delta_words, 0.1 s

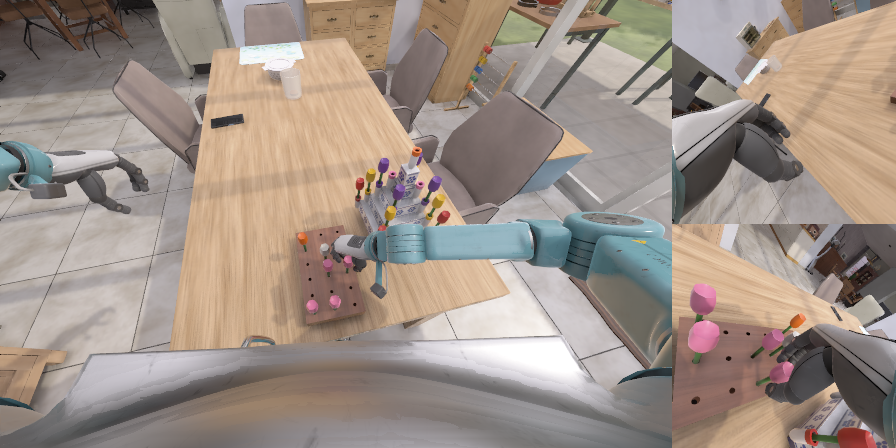R 32 556 236, 1 100 0, -82 0 57, 35, tips 15 21 124, 21 72 126, 4 72 125. L -414 353 292, 0 100 0, -7 0 -100, 41, tips 15 -19 124, 21 -75 126, 4 -75 125. Base. Head -2 57. Camera 671, 0 84 54, 100 0 0

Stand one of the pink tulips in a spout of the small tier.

R right 0 close 28t501509500i500492500m500492500 L open 1t500500500i500499500m500499500 B500500500
